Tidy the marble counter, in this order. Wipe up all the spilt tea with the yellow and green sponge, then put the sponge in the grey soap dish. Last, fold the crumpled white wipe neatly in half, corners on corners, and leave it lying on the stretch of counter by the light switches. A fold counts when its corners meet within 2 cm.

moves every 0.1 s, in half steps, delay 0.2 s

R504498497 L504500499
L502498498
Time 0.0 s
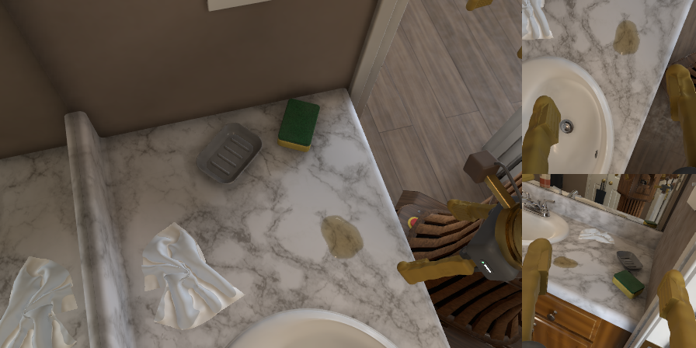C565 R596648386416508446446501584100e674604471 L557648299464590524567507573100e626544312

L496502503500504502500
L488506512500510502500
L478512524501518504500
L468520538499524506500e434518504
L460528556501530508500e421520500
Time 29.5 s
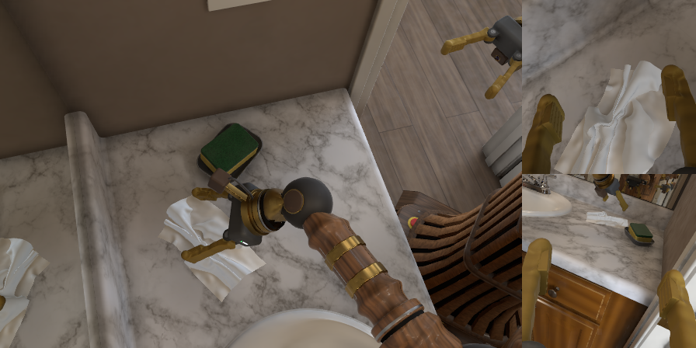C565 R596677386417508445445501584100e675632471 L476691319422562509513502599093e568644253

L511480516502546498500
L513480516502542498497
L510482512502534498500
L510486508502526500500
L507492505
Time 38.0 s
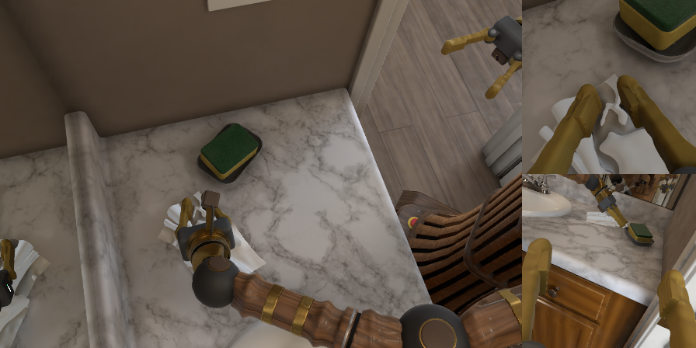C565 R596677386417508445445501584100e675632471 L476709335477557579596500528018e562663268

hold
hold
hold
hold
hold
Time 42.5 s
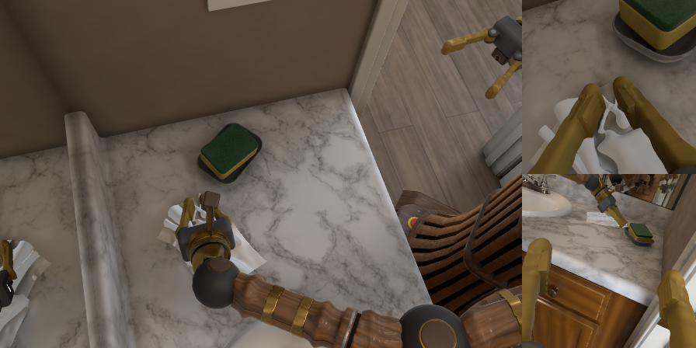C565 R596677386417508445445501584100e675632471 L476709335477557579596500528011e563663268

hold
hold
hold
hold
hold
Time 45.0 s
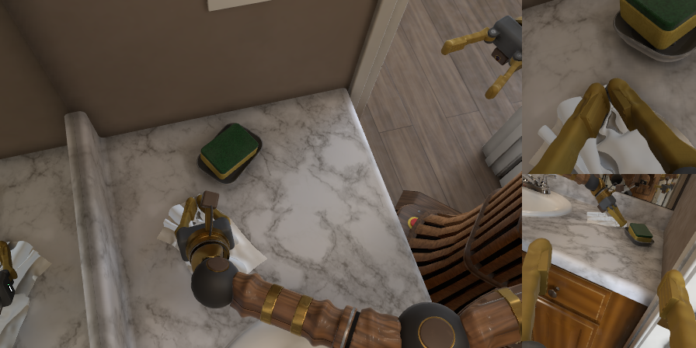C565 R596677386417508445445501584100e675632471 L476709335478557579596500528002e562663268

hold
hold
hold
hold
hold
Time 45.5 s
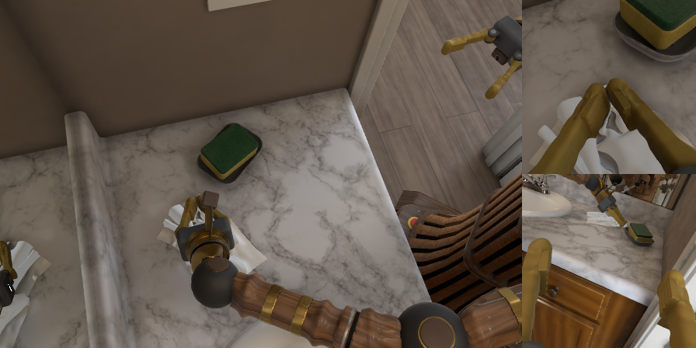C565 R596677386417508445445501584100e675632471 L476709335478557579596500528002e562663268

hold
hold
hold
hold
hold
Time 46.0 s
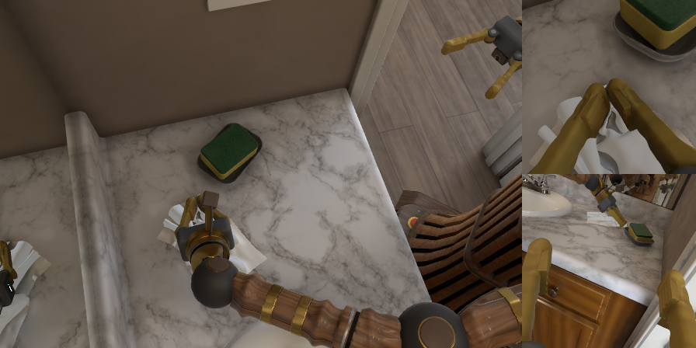C565 R596677386417508445445501584100e675632471 L476709335478557579596500528002e562663268

hold
hold
hold
hold
hold
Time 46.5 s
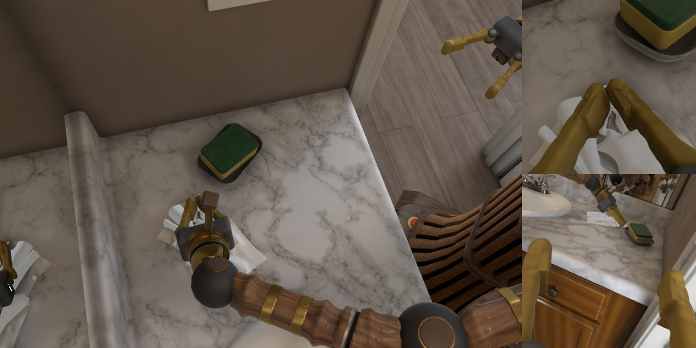C565 R596677386417508445445501584100e675632471 L476709335478557579596500528002e562663268

hold
hold
hold
hold
hold
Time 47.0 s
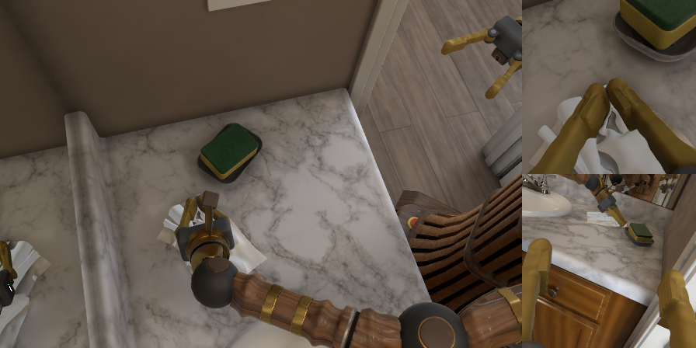C565 R596677386417508445445501584100e675632471 L476709335478557579596500528002e562663268

hold
hold
hold
hold
hold
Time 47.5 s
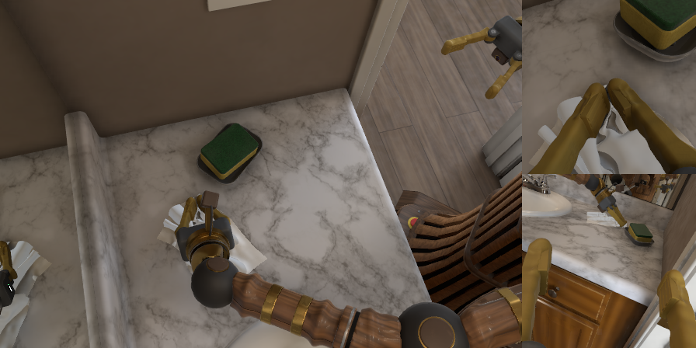C565 R596677386417508445445501584100e675632471 L476709335478557579596500528002e562663268

hold
hold
hold
hold
hold
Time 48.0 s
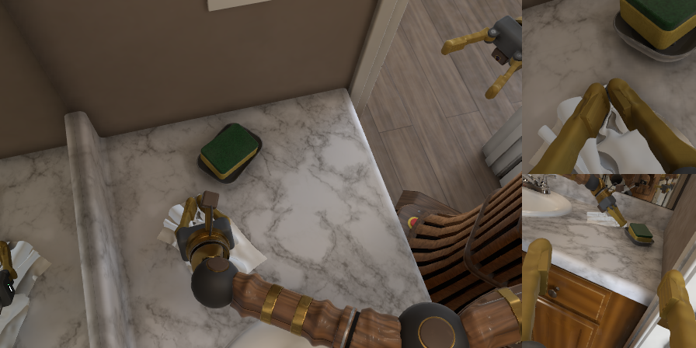C565 R596677386417508445445501584100e675632471 L476709335478557579596500528002e562663268

hold
hold
hold
hold
hold
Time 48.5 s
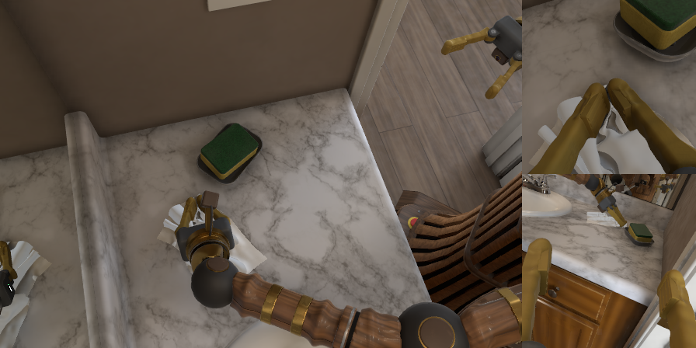C565 R596677386417508445445501584100e675632471 L476709335478557579596500528002e562663268

hold
hold
hold
hold
hold
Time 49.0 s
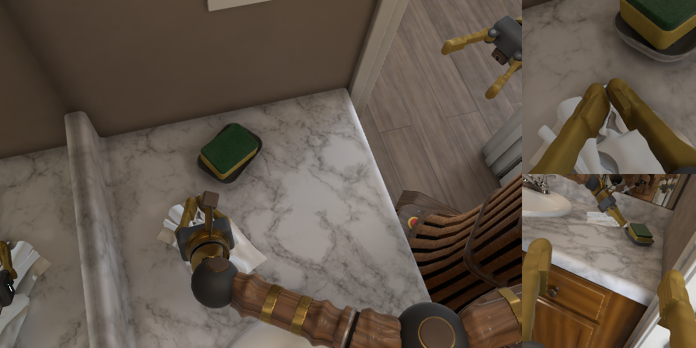C565 R596677386417508445445501584100e675632471 L476709335478557579596500528002e562663268

L510498498500496498500
L508494497499490496500
L503484495499480492500
L501474492500472488500
L498464490501464484500
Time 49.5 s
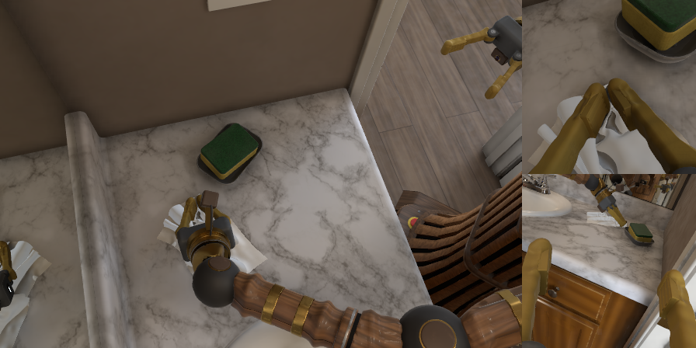C565 R596677386417508445445501584100e675632471 L476709335476558578595498530002e563663267

L495464487503460481500
L493464483503458481500
L490468479503458481500
L490470477503460481500
R504498497 L489472476505458483500
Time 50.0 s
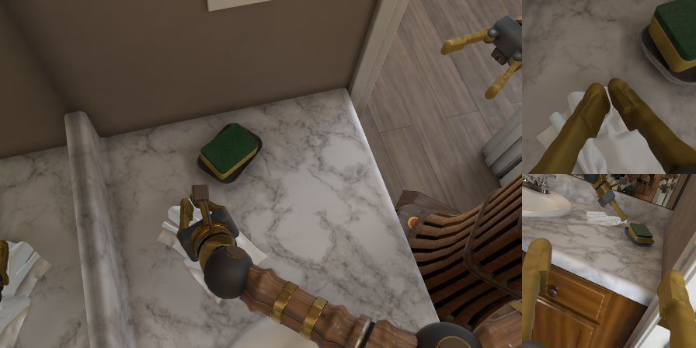C565 R596677386417508445445501584100e675632471 L473703333464561571583487554002e564657261

L487476474505458483500
L487478474507458482500
L487482472507458482500
L486486470507458482500
L488492470507458482500
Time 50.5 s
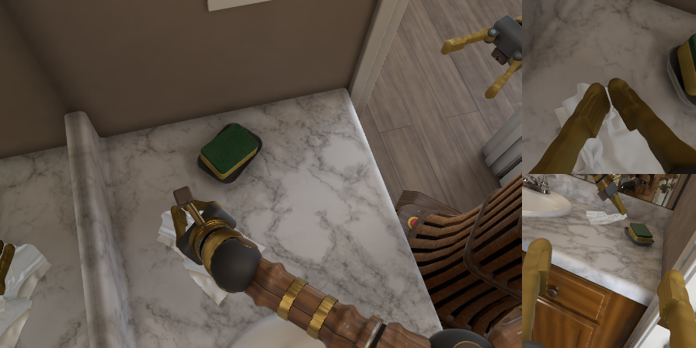C565 R596676386417508445445501584100e675632471 L470698328453564561562475574002e565650258

L488494470507458484500
L489498472507458484500
L489502472507458484500
L491506473508458486500
L493510473510458486500
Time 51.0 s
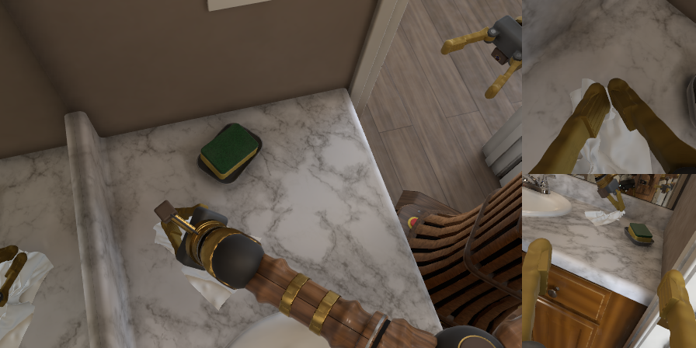C565 R596676386417508445445501584100e675632471 L466698322445567549534465587002e565645258

L496512476510458486500
L496516476510458486500
L498522478508462488500
L499526482506466491500
L501526484505474493500
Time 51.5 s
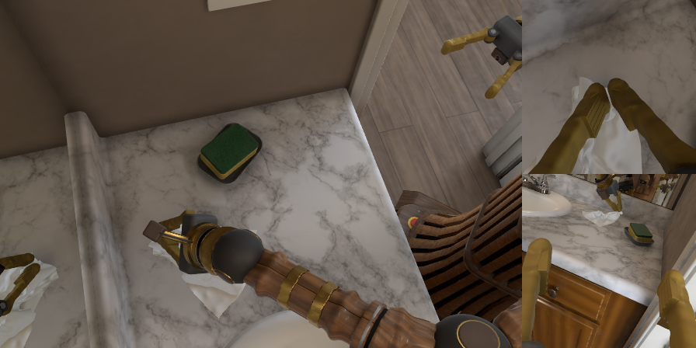C565 R596676386417508445445501584100e675632471 L463701318440571537504457590002e565641261

L502520489503484495500
L505512493502492498500
hold
hold
hold
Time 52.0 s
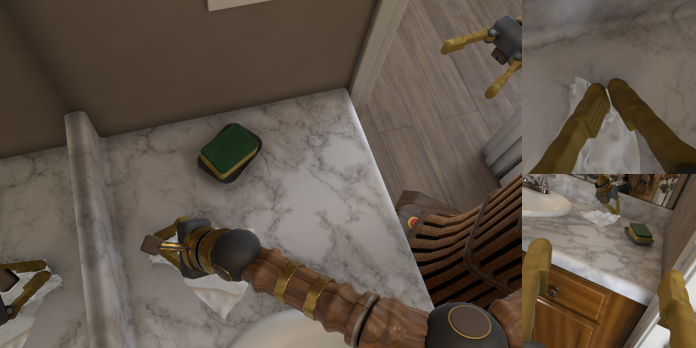C565 R596677386417508445445501584100e675632471 L461706315438573530489454588002e563641264

L510496498
hold
L508496499498502502500
L508494501497504505500
L509494504493512507500
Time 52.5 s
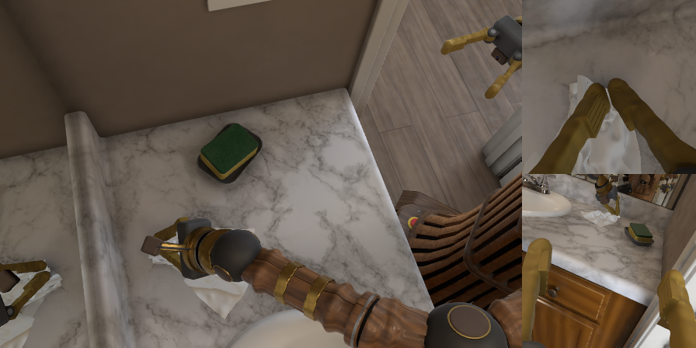C565 R596676386417508445445501584100e675632471 L461706315438572530489454588002e563641264

L510494508490522512500
L508492513487530517500
L509494515485534519500
L509492515484536521500
L509492517484538521500
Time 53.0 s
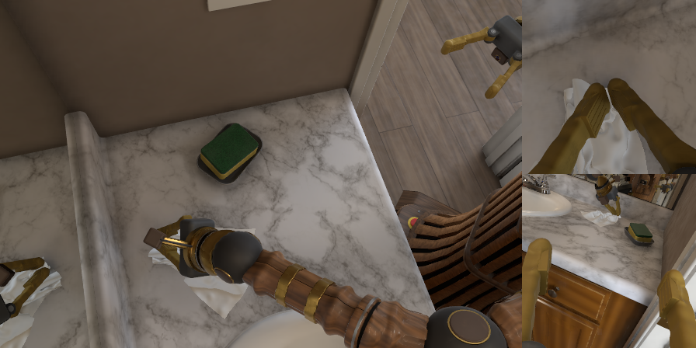C565 R596677386417508445445501584100e675632471 L461706317437570534504459591002e564642263

L509492517484538521500
L509494517484538521500
L512498518484536521500
L512500520482536524500
L512502522482536526500
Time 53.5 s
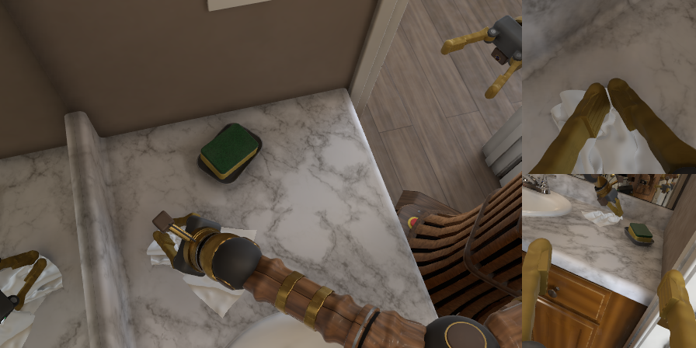C565 R596677386417508445445501584100e675632471 L461705320438565544533472590002e564647261

L512504522482536526500
L512506522484536525500
L512506520484534523500
L512504518488530521500
L511502514491522516500
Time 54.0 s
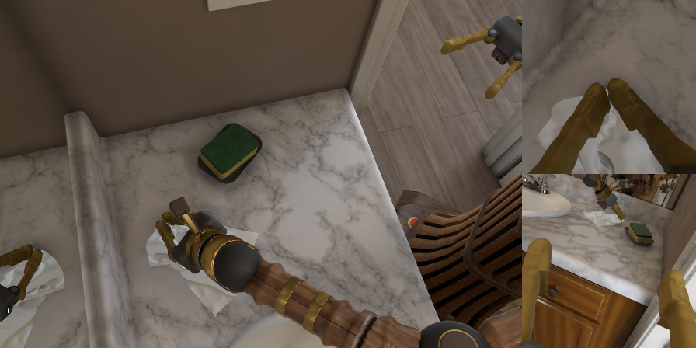C565 R596676386417508445445501584100e675632471 L462707325439560552559490580002e564652261

L510500508494514511511
L509496504
hold
hold
L506492499498500500513
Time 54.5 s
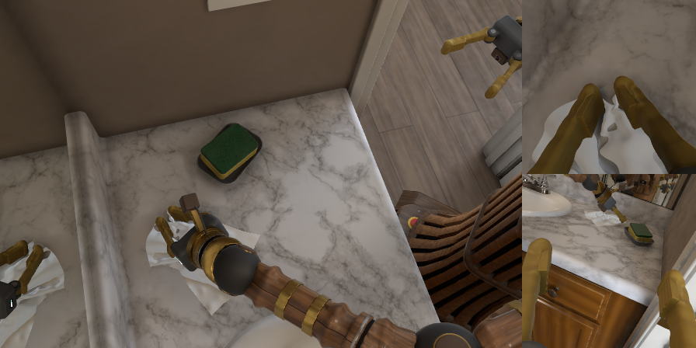C565 R596676386417508445445501584100e675632471 L463708327441558557569500572013e564657261

hold
hold
hold
L508490501
L508482499
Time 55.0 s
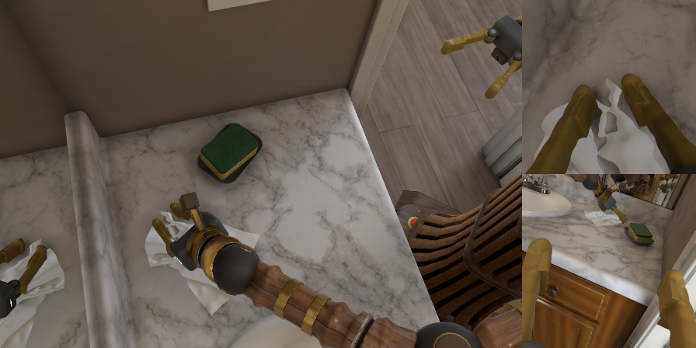C565 R596677386417508445445501584100e675632471 L463708327441558556569500572026e564656261

L512468498
L513452494500498502500
L521442492500492500508
L532444488498482498500
L544454486497474496513
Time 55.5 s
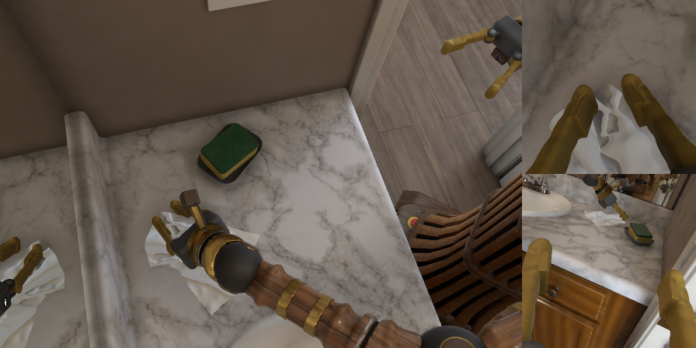C565 R596677386417508445445501584100e675632471 L464703327441558556569500573026e565654260

L550466485497468496500
L554476482499464496512e504462497
L556480482499458496500
L559480479499454496512
L561478478499452496500
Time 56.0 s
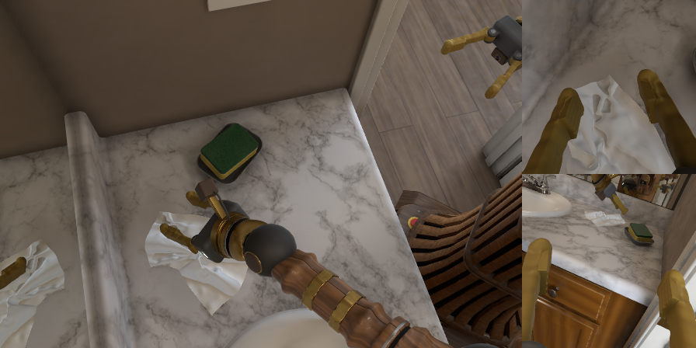C565 R596676386417508445445501584100e675632471 L471695324432560543554500584055e568642253

L563476476499450496512
L563476476499450496500
L565476476499450496511
L563478478499452494500
L561478478497454494504
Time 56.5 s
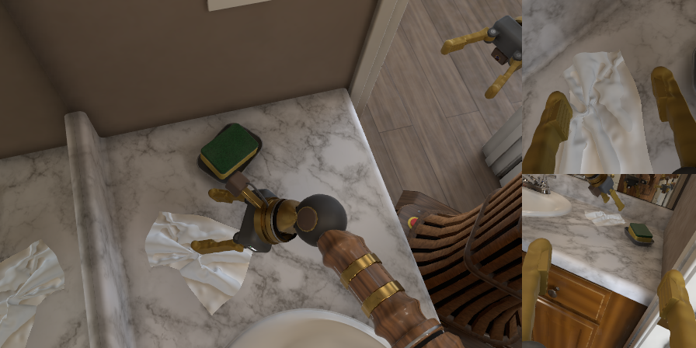C565 R596677386417508445445501584100e675632471 L483691320423562518522499597080e572641247

L552482482497462494500
L540488486497470496500
L527494491
hold
hold
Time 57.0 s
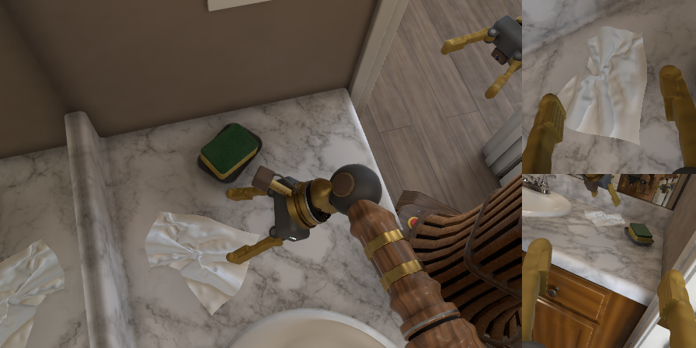C565 R596677386417508445445501584100e675632471 L493687316423563496495500600090e572639249

L504500497
hold
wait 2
L493504495500496500493
L478508492500490500472
L452520484499482504500
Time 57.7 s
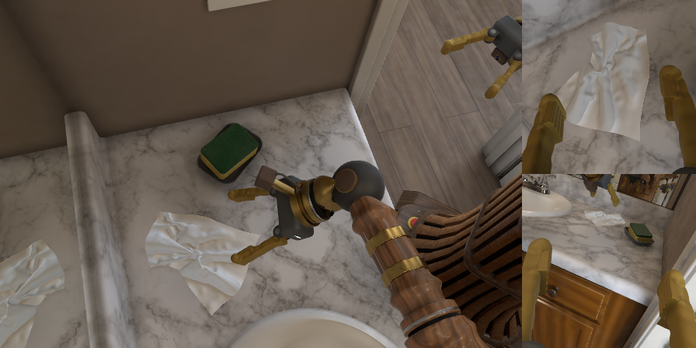C565 R596676386417508445445501584100e675632471 L494687316423564494493500600090e571638249

L431528478499476506472
L414536473498470509500
L407540470498466509468
L407540470498466509500
L413540471498468509483
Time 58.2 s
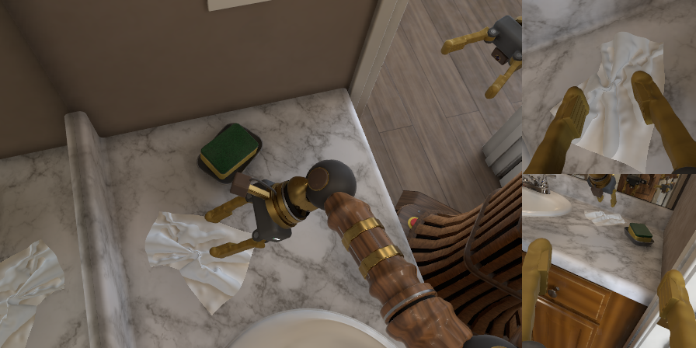C565 R596676386417508445445501584100e675632471 L483691313423562484480501598040e567639256

L431540476498474509500
L452540482499482506500
L473538489
L488538492500496502500
L497536492
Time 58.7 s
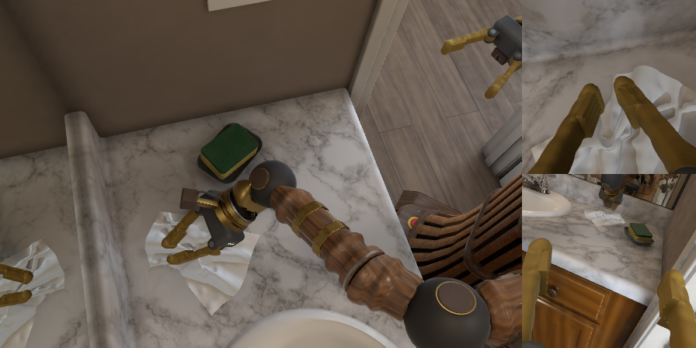C565 R596677386417508445445501584100e675632471 L466700308425558467460501592013e560643273

L501534494
L503528495
L503518495500500500503
L504510499500504500503
L504506501500510500505
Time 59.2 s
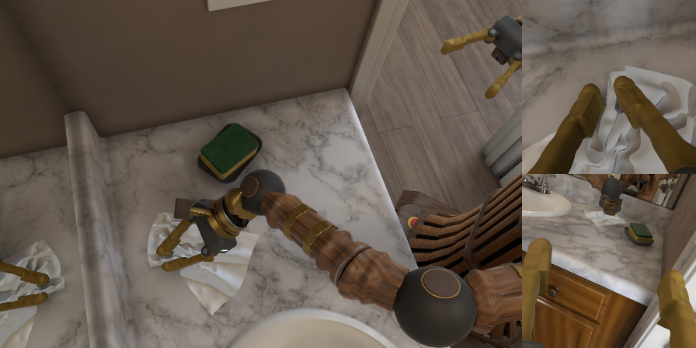C565 R596677386417508445445501584100e675632471 L464708308426557466459500591013e559647276

L505508505500520498500
L506508509500528498506
L506508513500534498500
L505508513500536498506
L507510515498538498500
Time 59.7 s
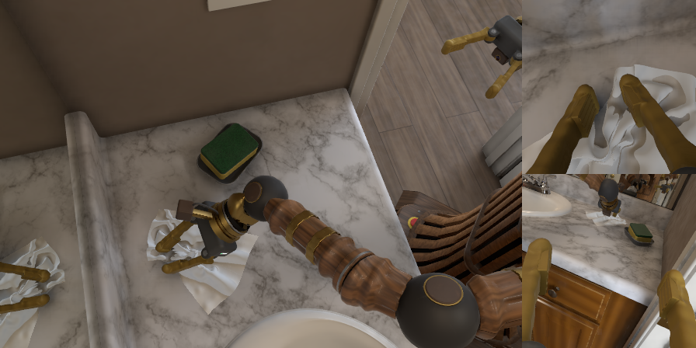C565 R596676386417507445445501584100e675632471 L463708309422557473466500594025e560647273

L507510515498536498500
L508510511498530498500
L507510507499522496500
L507504503499514496500
L506496501499508496503
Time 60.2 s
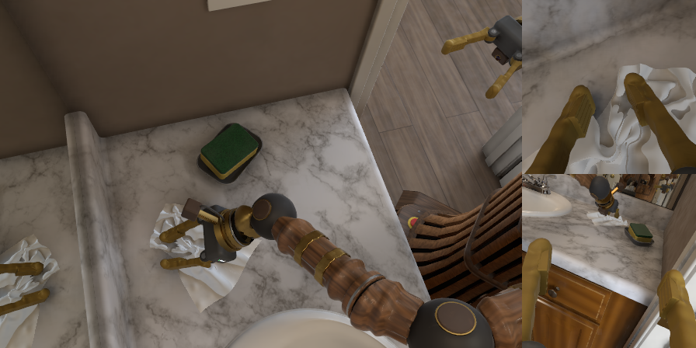C565 R596676386417507445445501584100e675632471 L464708312418556492490500599031e562647266

L506480499
L510460498498500498514
L526444499500496498500
L549436503499492496522e499484504
L576436506501486494500
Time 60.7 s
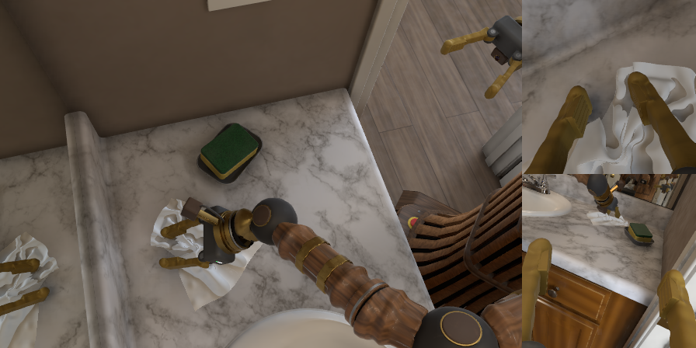C565 R596677386417508445445501584100e675632471 L464706313418558497496500600044e563645264

L595436509501482492528
L606440511500480490500
L606444511500480490514
L587454506500482490500
L564468504
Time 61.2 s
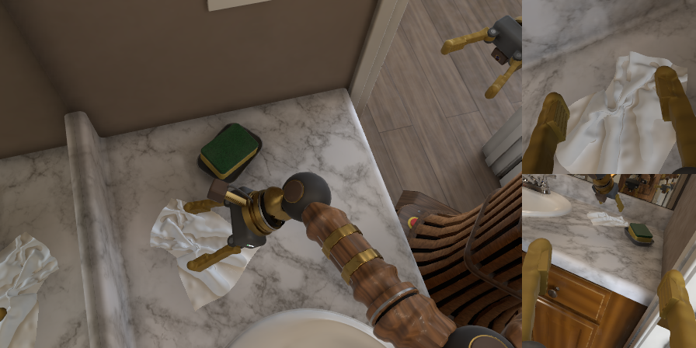C565 R596676386417508445445501584100e675632471 L478693314421561490487500599083e566640257

L537480501499492496500
L518490501500496498500
hold
hold
L504498497
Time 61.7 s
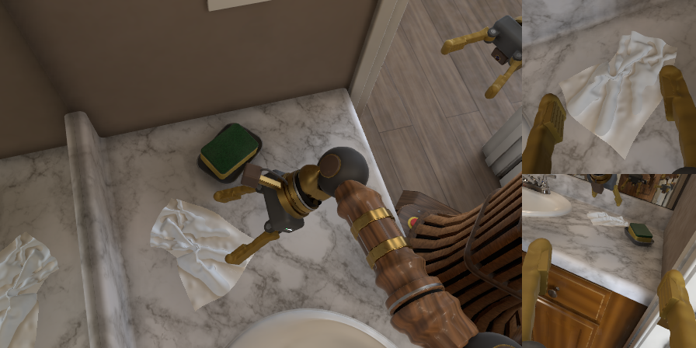C565 R596677386417508445445501584100e675632471 L490687315425564484479500598090e568637256

hold
hold
hold
L503498495
hold
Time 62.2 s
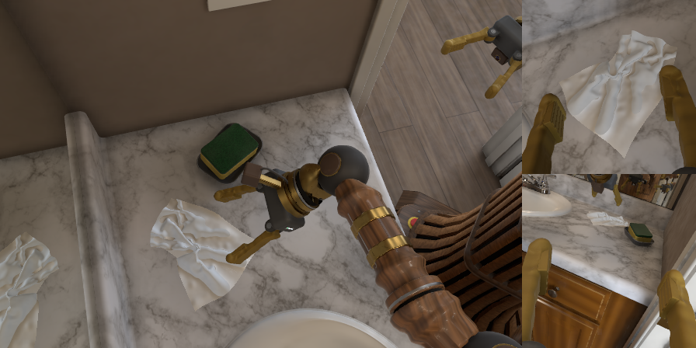C565 R596676386417508445445501584100e675632471 L490687315425564483479500598090e568637256

hold
hold
hold
L508506499500500502489
L516518497499498504460
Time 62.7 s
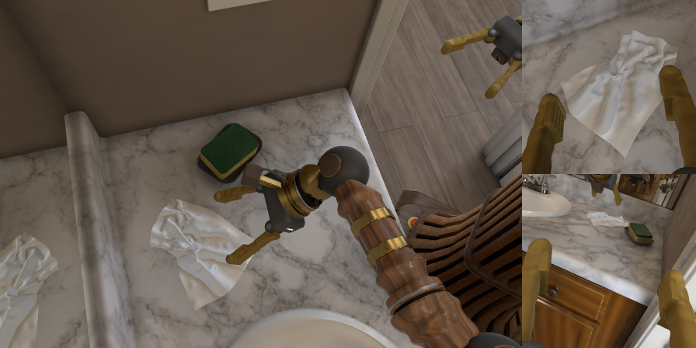C565 R596676386417508445445501584100e675632471 L490687315425564483479500598090e568637255

L528538495497498507500
L536554495498498511460
L537564493498498511477
L535564493498498511492
L526556495
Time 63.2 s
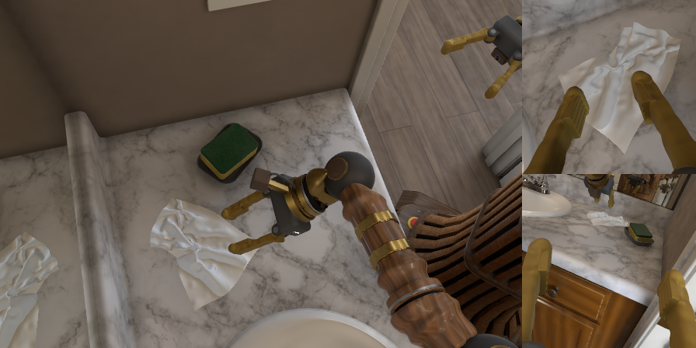C565 R596677386417508445445501584100e675632471 L493692315423561482478501598034e568638255

L516546497
L506536497
L501532496
L499528496
L499526496
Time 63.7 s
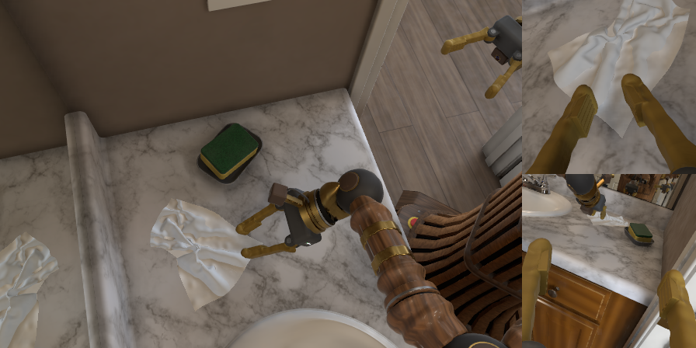C565 R596676386417508445445501584100e675632471 L497703314420558481477500597026e567643256

L500520498
L502514498
L502506498
hold
hold
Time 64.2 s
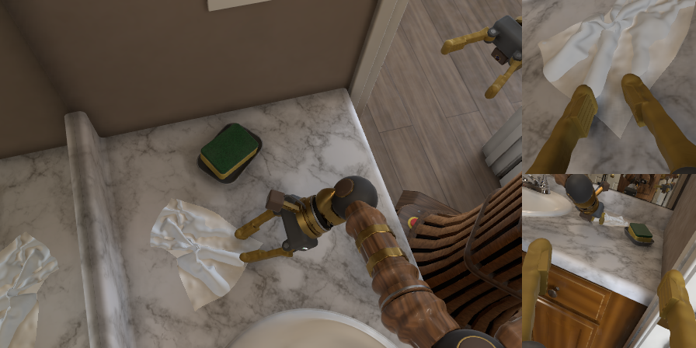C565 R596676386417508445445501584100e675632471 L497708314420558481477500597026e566644257

L502502498500500500490
L502504498500500500490
hold
hold
hold
